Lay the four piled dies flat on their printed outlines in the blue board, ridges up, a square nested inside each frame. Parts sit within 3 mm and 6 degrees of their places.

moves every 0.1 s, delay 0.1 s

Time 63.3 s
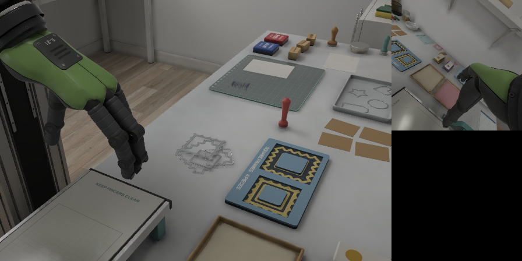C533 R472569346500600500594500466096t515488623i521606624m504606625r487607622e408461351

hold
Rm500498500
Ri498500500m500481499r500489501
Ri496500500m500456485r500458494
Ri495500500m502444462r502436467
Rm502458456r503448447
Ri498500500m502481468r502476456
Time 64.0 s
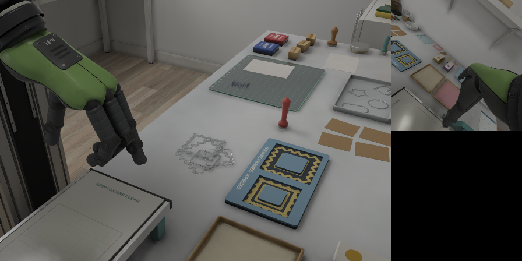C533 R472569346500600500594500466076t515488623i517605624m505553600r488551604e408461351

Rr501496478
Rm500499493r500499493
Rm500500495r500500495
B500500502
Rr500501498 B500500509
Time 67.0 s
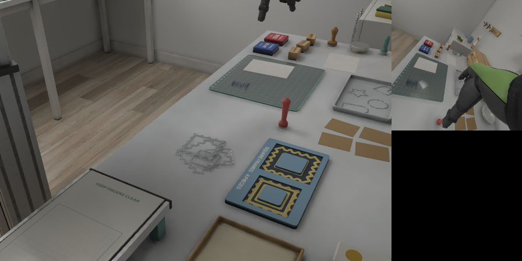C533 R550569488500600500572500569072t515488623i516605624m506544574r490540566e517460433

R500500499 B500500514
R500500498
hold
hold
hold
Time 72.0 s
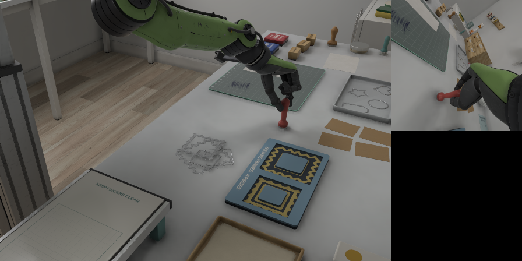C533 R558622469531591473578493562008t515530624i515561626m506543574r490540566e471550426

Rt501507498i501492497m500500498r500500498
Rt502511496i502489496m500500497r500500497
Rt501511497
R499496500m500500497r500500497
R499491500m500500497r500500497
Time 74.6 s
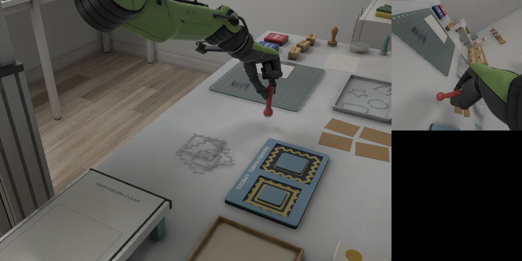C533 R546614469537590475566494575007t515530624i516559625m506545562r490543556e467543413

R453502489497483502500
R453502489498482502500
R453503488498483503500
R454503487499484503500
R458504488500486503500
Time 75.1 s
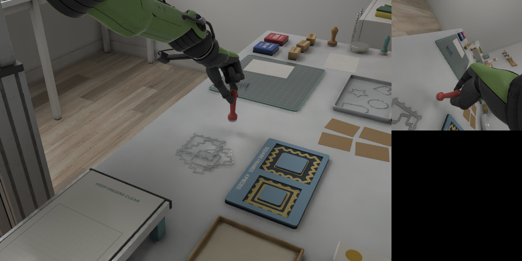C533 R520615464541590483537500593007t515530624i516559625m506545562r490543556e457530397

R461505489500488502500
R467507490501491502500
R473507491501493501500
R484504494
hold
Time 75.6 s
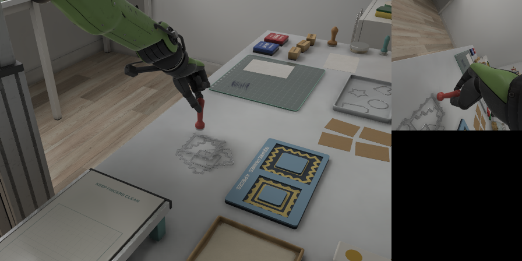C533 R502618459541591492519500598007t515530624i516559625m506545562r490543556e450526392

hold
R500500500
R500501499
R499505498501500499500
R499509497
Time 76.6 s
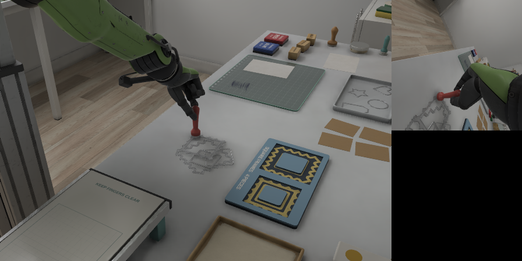C533 R501622458542590493519499598007t515530624i516559625m506545562r490543556e447528393

R500495501
R501492500499500502500
R502489501499500502500
R503484502498499503500
R502481502497500504500
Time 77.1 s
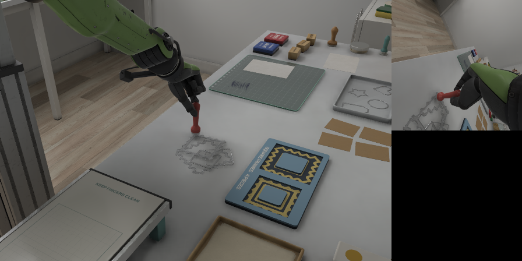C533 R502618458540591491519501598007t515530624i516559625m506545562r490543556e452523391

R501487502
R500495501
hold
hold
R499506500501500498500
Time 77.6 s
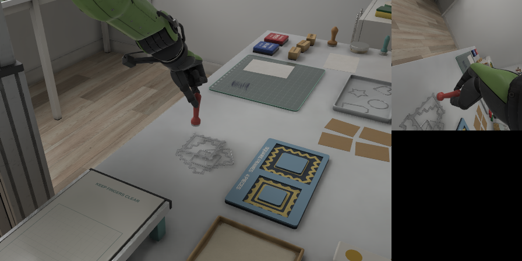C533 R502614458537592489519504598007t515530624i516559625m506545562r490543556e457520390

R499513499502500497500
R498516498502500497500
R498515498502501497500
R498511499t501511497i501491498
R499507500501500499500
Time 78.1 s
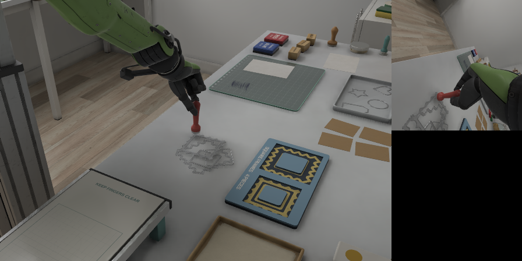C533 R502620458541591492520500598007t515530624i516560625m506545562r490543556e448527393

R500504500
R499503500500500499500
R499502500
hold
R500498500
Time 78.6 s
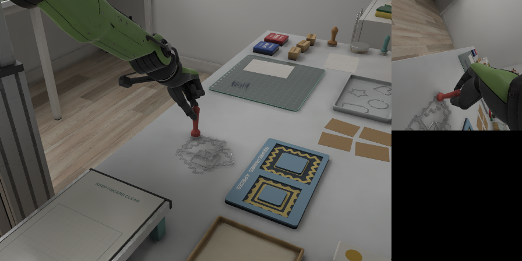C533 R501622458542590492520499598007t515531624i515560626m506545562r490543556e447528394

R501495500500500501500
R502491500499500502500
R502488501499500502500
R502484502498500503500
R502481503497500503500
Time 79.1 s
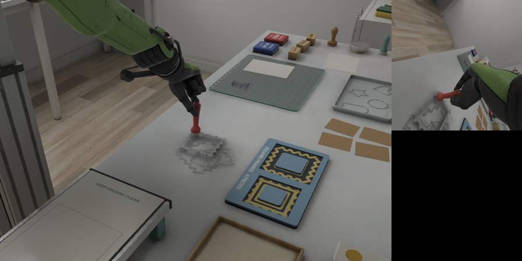C533 R502618458540591491520501598007t515531624i515560626m506545562r490543556e453523391

R501487502498500502500
R500495501
hold
hold
hold
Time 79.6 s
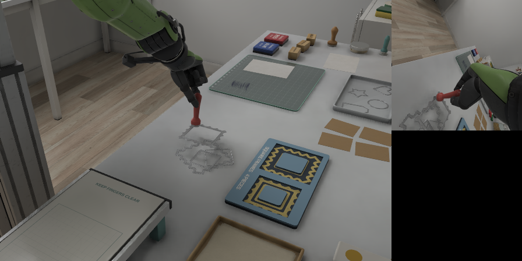C533 R502614458537592489519504598007t515531624i515560626m506545562r490543556e456520390

R500500500500500500500
B500500495
B500500488
R500499500 B500500487
hold
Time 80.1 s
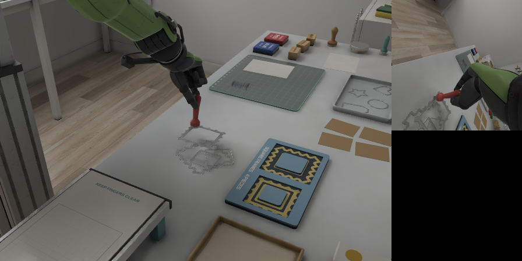C533 R502614456537592488522504597007t515531624i515560626m506545562r490543556e454520388

hold
Ri502489496
hold
hold
hold
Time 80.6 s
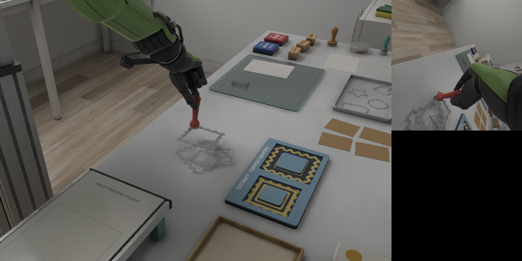C533 R502613455537592488522504597007t515531624i516560625m506545562r490543556e454520388

R508498492499498501500
R516496484498496502500
R523497477497496502500
R526499474497496502500
R528500470498496502500
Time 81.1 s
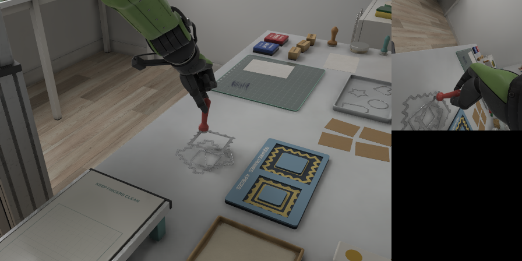C533 R509612448535593487517508598007t515531624i516560625m506545562r490543556e464513387

R528501467499495502500
R529502464501496501500
R530503463502497500500
R529504463503500498500
R526504464503503497500
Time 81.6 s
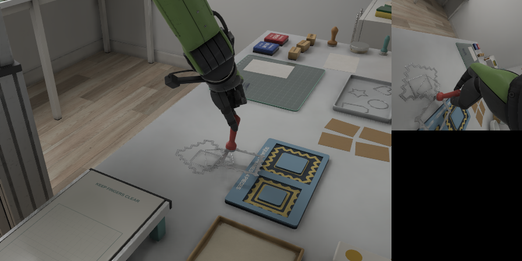C533 R526614428534593491510506599007t515531624i516560625m506545562r490543556e477504389

R522505466502506495500
R520507470501508494500
R517509474500509494500
R514509480500508495500
R508506489500505497500
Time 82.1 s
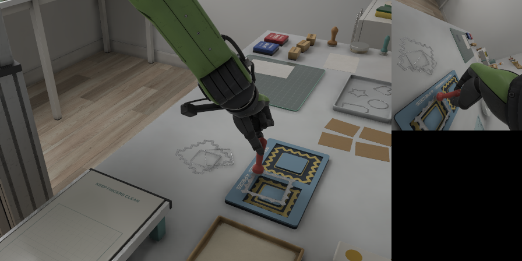C533 R536617414540591489522502597007t515531624i516560625m506545562r490543556e473511390

R503503496
hold
hold
R501501502496502500500
R501502504494503500500
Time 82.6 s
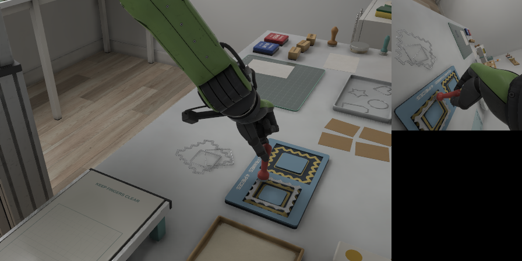C533 R537618412542590486526503596007t515531624i516560625m506545562r490543556e471514391

R500502503496502499500
R500502501
R499502500
R499503500500500499500
R499503500t502510497i501490497
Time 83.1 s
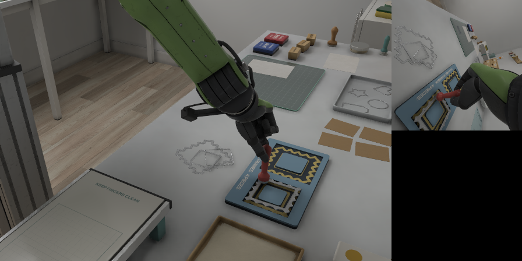C533 R537619412543589482528506596007t515531624i516560625m506545562r490543556e471515391

R499502501500500499500
R499501503
R499500504
R499500501504500500500
R499500496509500500500
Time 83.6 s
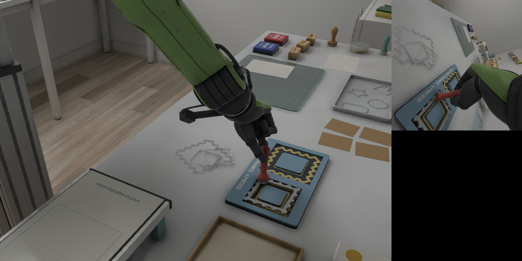C533 R537620414543588482528506596007t516531624i516560625m506545562r490543556e470516391

R499500492512500500500
R499500491511500499500
R499500493507499499500
R498500495503499499500
R498500495501500500500
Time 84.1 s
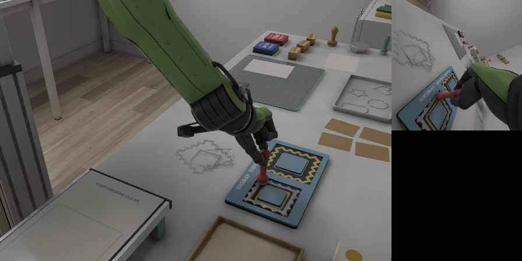C533 R536620410544590497527489596006t516531624i515560626m506545562r490543556e468521393

R498499494
R499497495501501502500
R501493497501501503500
R503488499501500505500
R504486500501499505500
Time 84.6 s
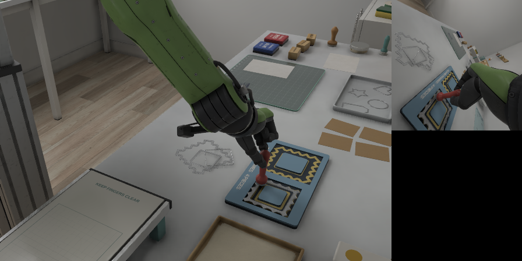C533 R536618408541591498528489595006t516531624i515560626m506545562r490543556e469519393

R503490500501499503500
hold
hold
hold
R492500495500497500500
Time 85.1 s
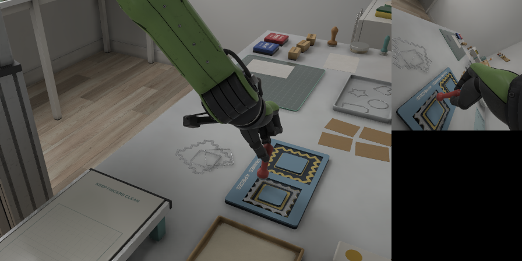C533 R537615408537593500528489595006t516531624i515560626m506545562r490543556e472515391

R484499489499494501500
R477501485498493501500
R476503485498493500500
R476505486498495500500
R480505488498496500500
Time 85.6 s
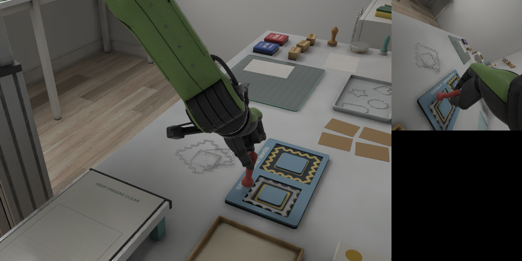C533 R526616401537593501517492598006t516531624i515560626m506545562r490543556e468514389

R488503493
Rt500509497
R500500500
hold
R500501501
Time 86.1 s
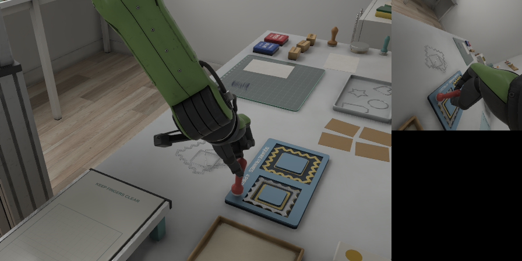C533 R523617399537593501516493599007t515531623i516560626m506545562r490543556e467514389

R499504502499500499500
R498507502498500497500
R499506501498500497500
R499504501
R501502500499500499500
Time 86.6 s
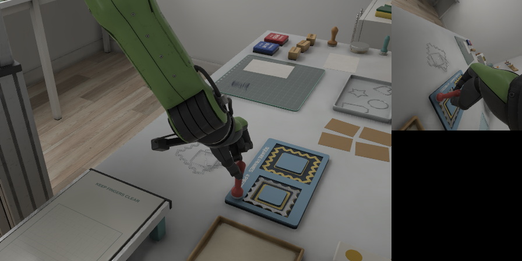C533 R523619400540592499516495599007t515531623i516560626m506545562r490543556e465516389

R502500499499500499500
R503499498499500499500
R503500498
R503500498500500499500
R503499498500500499500
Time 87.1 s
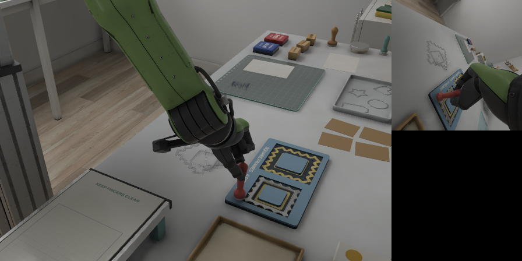C533 R524620399541591497516496599007t515531623i516560625m506545562r490543556e465516389

R503497499500500500500
R503494499501500502500
R503490499502500504500
R503488498502500505500
R502491499
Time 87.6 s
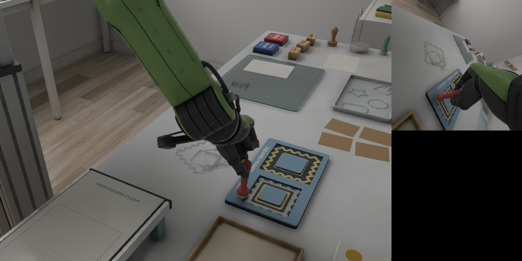C533 R526617398538592499516494599007t515531623i516560625m506545562r490543556e467515389

R500496500501500501500
hold
R500500500
R499500502500499500500
R496498510500496501500
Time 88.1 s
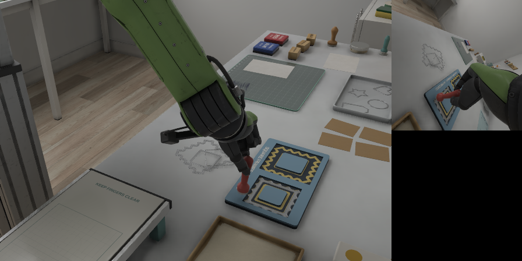C533 R526615398537593501516493599007t515531623i516560625m506545562r490543556e469513389

R492496520500492502500
R488496529500490502500
R485498535501490502500
R483499538502492501500
R481500539503493501500
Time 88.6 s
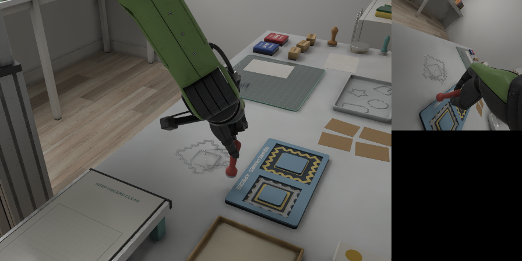C533 R520614412534594506501493600007t515531623i516560625m506545562r490543556e471508388

R480502540502496500500
R480503541
R481505542498502499500
R481506541495504497500
R483507536495506496500
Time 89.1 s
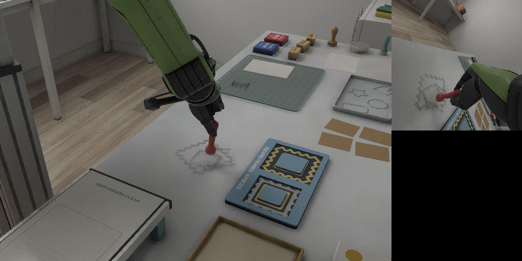C533 R509617435535593505500494600007t515531623i516560625m506545562r490543556e466509387

R485508528497507496500
R491506515499505497500
R497502505
hold
hold
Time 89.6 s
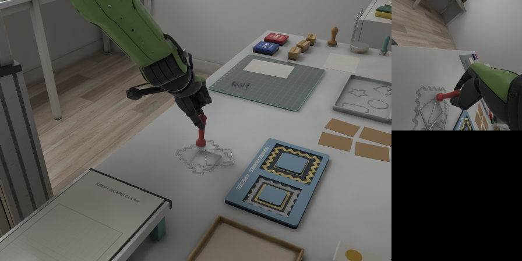C533 R505619442540592500506497600007t515531623i516560625m506545562r490543556e458515387

hold
hold
R499500500
hold
hold
R500500500
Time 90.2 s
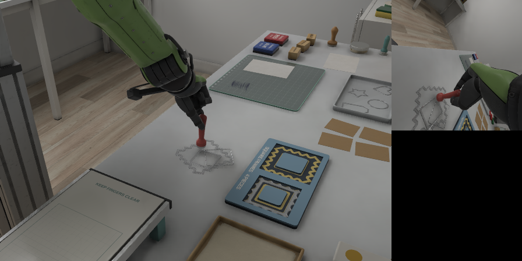C533 R505619442540592500506497600007t515531623i516560625m506545562r490543556e459515387

Rt501509498i502489496
hold
R499502499501499499500
R497507497503498496500
R496509497503498495500
R497507498502499496500
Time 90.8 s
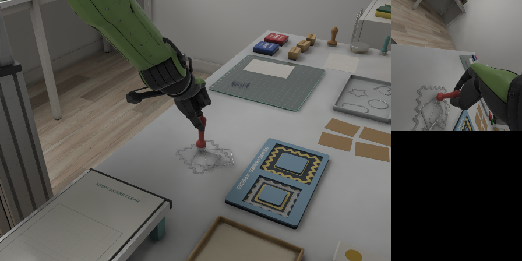C533 R505620442542591503505495600007t515530624i516559625m506545562r490543556e456517387

hold
R500501501
R501499501
R501497501499500502500
R502493500499500503500
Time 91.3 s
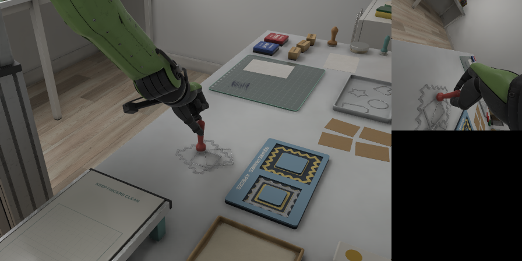C533 R504622442545589505504493600007t515530624i516559625m506545562r490543556e454519388

R503490501498499504500
R504487502496499506500
R506482505494500508500
R505484505494500507500
R502491504497500504500t502511497i501491497
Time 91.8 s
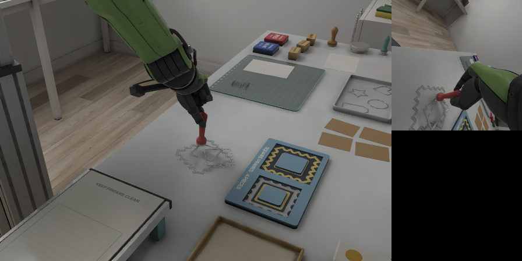C533 R506616442536593500503499600007t515530624i516559625m506545562r490543556e464511386

hold
R499499500500500500500
hold
R503500501498502500500
R509499503496506499500
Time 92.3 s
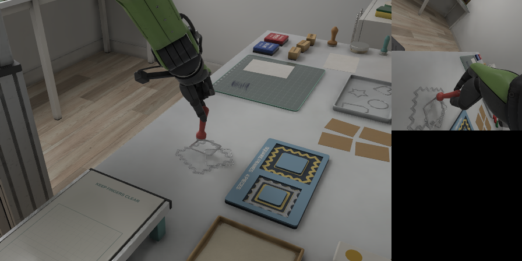C533 R506614443533594496504502600007t515530624i516559625m506545562r490543556e469507387

R514498504495507498500
R516498502496507498500
R517499501496508497500
R520499501496511496500
R522499502496514496500
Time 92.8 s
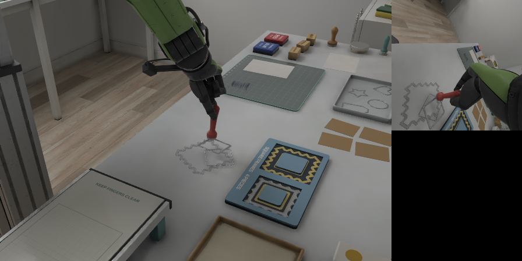C533 R513613443535593486516509598007t515530624i516559625m506545562r490543556e470508388

R523500502497517496500
R524500501498518496500
R526500500498518496500
R527500500499519496500
R528501500499519496500
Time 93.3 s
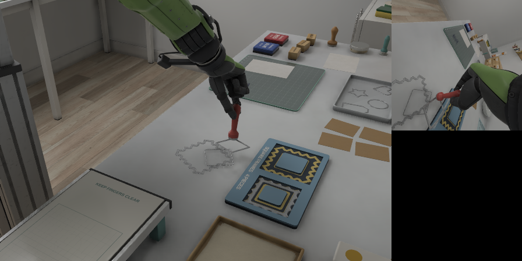C533 R526613443534589471545512589007t515530624i516559625m506545562r490543556e469516391

R528501499500519496500
R529501498500520496500
R529501498500520497500
R529501499501519497500
R530500498501518497500
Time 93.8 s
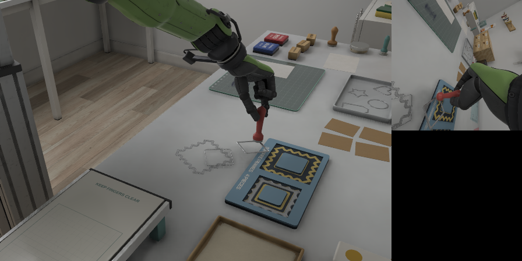C533 R540613441527587459574509567007t515530624i516559625m506545562r490543556e468528398

R529500497501518497500
R527500497501518498500
R526500497501517498500
R524500496501515499500
R523501496502514499500
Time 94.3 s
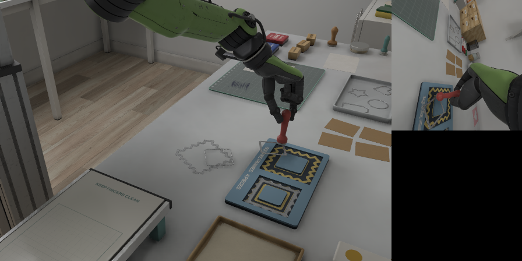C533 R554614440515588454592505539007t515530624i516559625m506545562r490543556e472538410

R520501497502513499500
R518501497501511500500
R513501497501508500500
hold
hold
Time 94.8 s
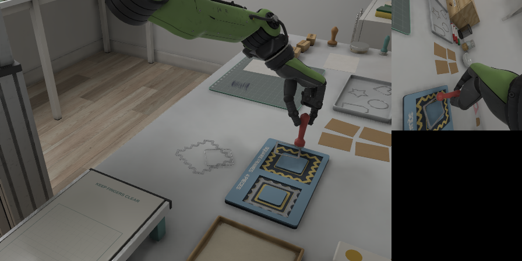C533 R563616438505589455598503518007t515530624i516559625m506545562r490543556e478542420

hold
hold
hold
R501499500
R501499500
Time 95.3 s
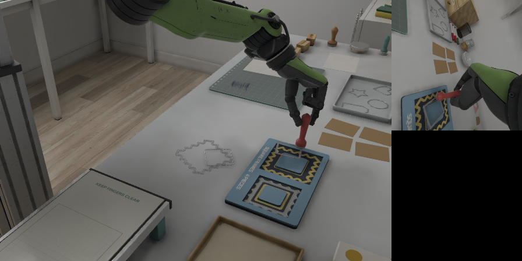C533 R563615438505589455598503518007t515530624i516559625m506545562r490543556e478542420

hold
hold
B500500498
B500500489
B500500471
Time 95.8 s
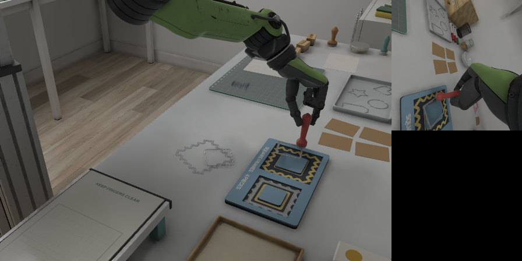C533 R564615437505589454598503518007t515530624i516559625m506545562r490543556e479542420

R499500499500501500500 B500500454
R499500498 B500500444
B500500444
B500500454
B500500472
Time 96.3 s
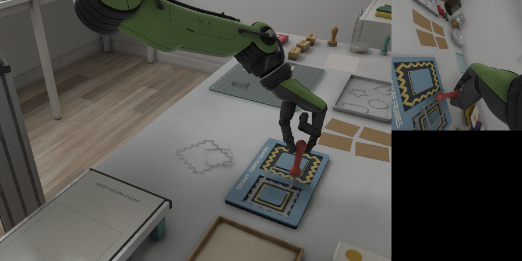C533 R553615407496589454600503498007t515530624i516559625m506545562r490543556e466542405

hold
R501499502t500512497i501492498
hold
hold
Rt501510497i502489496
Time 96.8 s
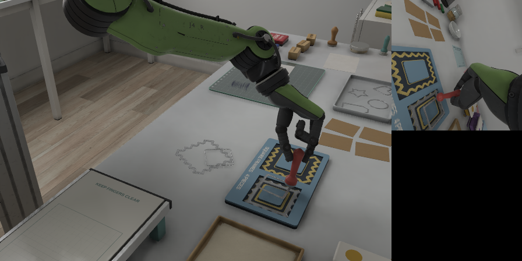C533 R552615405496589454600503497006t515531624i515561626m506545562r490543556e465542404

hold
hold
hold
R500505500
R499510499501500501500
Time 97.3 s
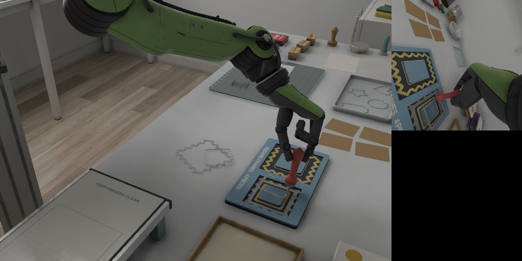C533 R552615405496589454600503497007t515531624i516560625m506545562r490543556e465542404

R499508500
hold
hold
Rt502510497i501491497
hold
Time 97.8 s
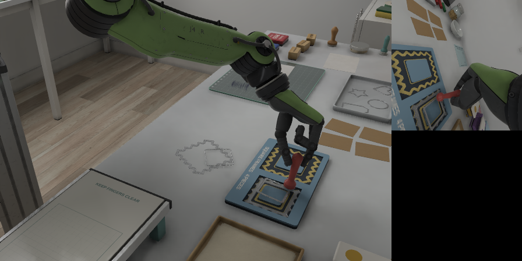C533 R552618405495589455600504497007t515531624i516560625m506545562r490543556e465543406

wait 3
R500500500
hold
hold
R499501499502498498500
R498501499503496496500
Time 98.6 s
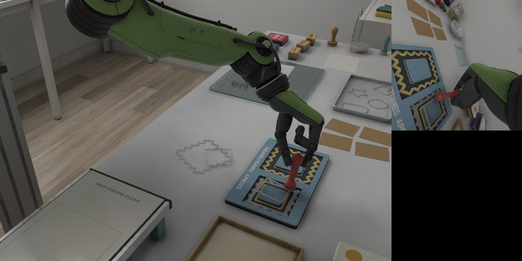C533 R552618405495589456600504497007t515531624i516560625m506545562r490543556e465543406

R498502498502496497500
R500503499501498499500
R500504500501500500500
R500503501
R497501499
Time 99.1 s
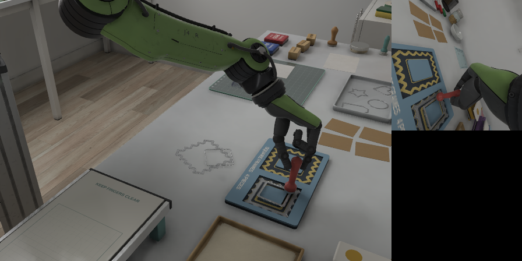C533 R551620404500591458600500501007t515531624i516560625m506545562r490543556e463543404

R495500498
R494500496502500498500
R495500496505500496500
R495499495507501495500
R496499496507501495500
